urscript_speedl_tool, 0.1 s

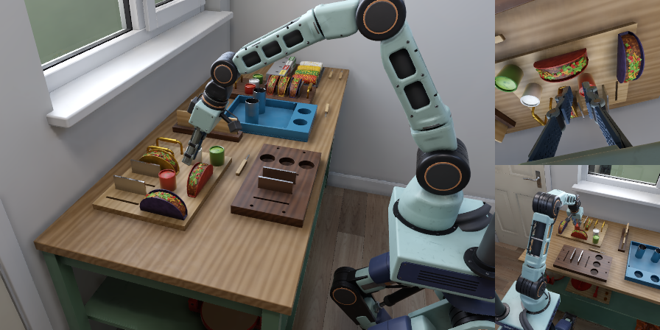R -146 573 937, -38 92 12, -30 0 -95, 22. Base. Camera 707, 1 54 84, 100 -2 0

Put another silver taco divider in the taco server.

speedl(in_tool([-0.195, 0.090, 0.072, 0.00, 0.00, 0.00]), a=5)
rq_move(214)
set_base([0.000, 0.000, 0.00])
